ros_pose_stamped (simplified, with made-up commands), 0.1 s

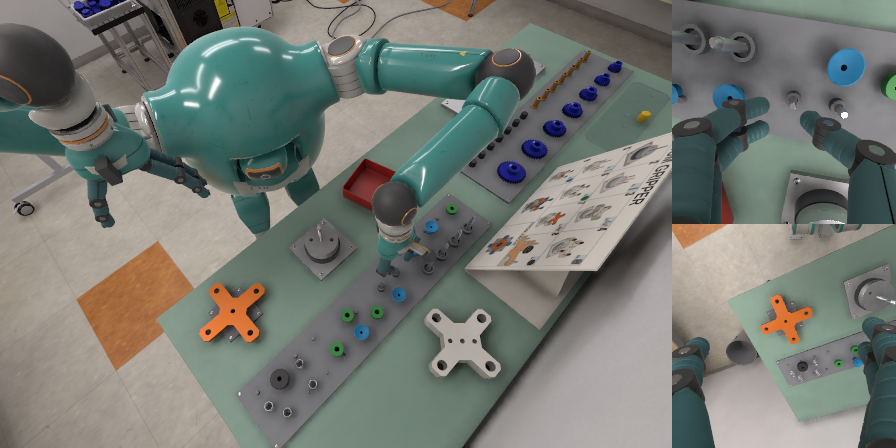R 313 -201 329, 0 0 -100, 0 100 0, 126, tips 0 -75 146, 12 74 147, -12 74 147. L 469 173 63, 4 12 -99, 43 -90 -9, 26, tips 0 23 145, 12 -20 146, -12 -20 146. Base. Camera 703 -40 756, -47 16 -87, 40 91 -5
right_pose: {position: {x: 0.3130, y: -0.2008, z: 0.3295}, orientation: {x: 0.001, y: 1.000, z: 0.000, w: 0.001}}
right_gripper: {position: 0.1261}
right_thumb: {thumb_x: 0.0000, thumb_y: -0.0749, thumb_z: 0.1456}
right_index: {index_x: 0.0115, index_y: 0.0736, index_z: 0.1467}
right_middle: {middle_x: -0.0115, middle_y: 0.0736, middle_z: 0.1467}
left_pose: {position: {x: 0.4691, y: 0.1726, z: 0.0632}, orientation: {x: -0.974, y: -0.216, z: -0.035, w: 0.054}}
left_gripper: {position: 0.0258}
left_thumb: {thumb_x: 0.0000, thumb_y: 0.0226, thumb_z: 0.1454}
left_index: {index_x: 0.0115, index_y: -0.0203, index_z: 0.1462}
left_middle: {middle_x: -0.0115, middle_y: -0.0203, middle_z: 0.1462}
base: {forward: 0.0000, left: 0.0000, turn_left: 0.000}

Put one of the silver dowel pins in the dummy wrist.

right_pose: {position: {x: 0.3130, y: -0.2008, z: 0.3294}, orientation: {x: 0.001, y: 1.000, z: 0.000, w: 0.001}}
left_pose: {position: {x: 0.4711, y: 0.1690, z: 0.0502}, orientation: {x: -0.974, y: -0.216, z: -0.037, w: 0.055}}
left_gripper: {position: 0.0178}
left_thumb: {thumb_x: 0.0000, thumb_y: 0.0176, thumb_z: 0.1454}
left_index: {index_x: 0.0115, index_y: -0.0163, index_z: 0.1462}
left_middle: {middle_x: -0.0115, middle_y: -0.0163, middle_z: 0.1462}
